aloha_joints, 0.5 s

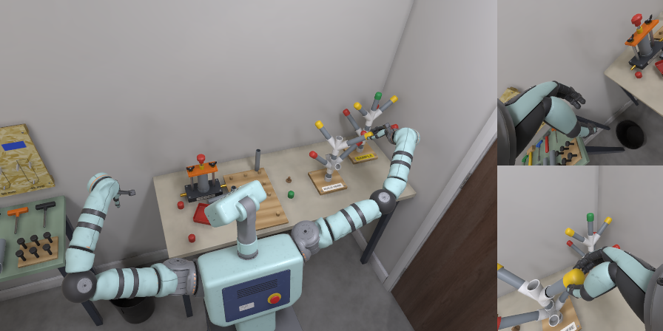R joints 106 115 -80 50 152 -80 48, 469 -686 363, 50 55 -66, 68 -73 -9, 23, tips 13 22 104, 21 58 105, 5 58 105. L joints 68 126 -22 113 142 -90 53, 419 381 362, 0 0 -100, -100 0 0, 40, tips 12 -13 105, 20 -66 106, 5 -65 105. Torso joints 148. Base. Camera -509 231 1417, 65 -24 -72, -31 -95 3
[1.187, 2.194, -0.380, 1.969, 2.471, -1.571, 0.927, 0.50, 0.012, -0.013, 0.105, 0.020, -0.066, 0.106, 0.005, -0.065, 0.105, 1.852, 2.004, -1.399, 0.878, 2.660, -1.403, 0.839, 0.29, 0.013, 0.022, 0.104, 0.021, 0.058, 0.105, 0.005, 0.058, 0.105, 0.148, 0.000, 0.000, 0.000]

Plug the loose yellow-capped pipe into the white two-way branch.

[1.184, 2.190, -0.377, 1.967, 2.468, -1.572, 0.928, 0.50, 0.012, -0.013, 0.105, 0.020, -0.066, 0.106, 0.005, -0.065, 0.105, 1.842, 2.013, -1.408, 0.913, 2.657, -1.370, 0.840, 0.10, 0.015, 0.040, 0.098, 0.019, 0.047, 0.102, 0.005, 0.051, 0.102, 0.148, 0.000, 0.000, 0.000]
